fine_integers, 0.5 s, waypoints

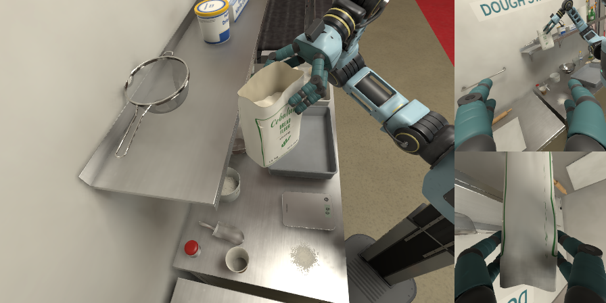R 418 -400 749, 86 4 -51, -5 100 0, 70, tips 19 -44 131, 19 42 131, -19 42 132, -19 -44 132. L 358 353 674, 37 -92 -12, -88 -30 -36, 112, tips 19 66 131, 19 -66 131, -19 -66 131, -19 66 131. Camera 668 -130 1050, -23 -57 -79, -83 54 -14
41757,-40027,74893,-496,21016,308,6976,1879,-4399,13087,1857,4196,13147,-1857,4232,13153,-1857,-4377,13164,35806,35259,67397,14361,-14210,16420,11170,1857,6612,13103,1857,-6616,13100,-1857,-6616,13100,-1857,6616,13100

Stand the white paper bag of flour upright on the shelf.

51307,-42956,83287,3387,20465,-2030,5478,1847,-2265,12883,1857,853,12511,-1857,893,12509,-1857,-1092,12621,35747,35521,67353,14341,-14210,16430,11170,1857,6612,13103,1857,-6616,13100,-1857,-6616,13100,-1857,6616,13100
